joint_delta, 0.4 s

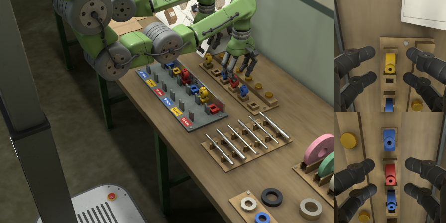R joints -5 15 56 29 137 124 -38, 600 -153 95, -1 0 -100, -100 0 1, 36, tips 18 -26 146, 18 26 147, -18 26 147, -18 -26 147. L joints -15 22 40 40 134 128 -31, 599 59 94, 0 0 -100, 100 0 0, 37, tips 18 27 146, 18 -26 147, -18 -26 146, -18 26 147. Torso joints 782. Base. Camera -182 -1154 1001, 34 68 -65, 88 -48 -4

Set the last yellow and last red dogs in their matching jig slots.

R500498500502501499501501t500500500i500500500m500500500r500500500 L500500498501501497502499t500500500i500500500m500500500r500500500 B500500500
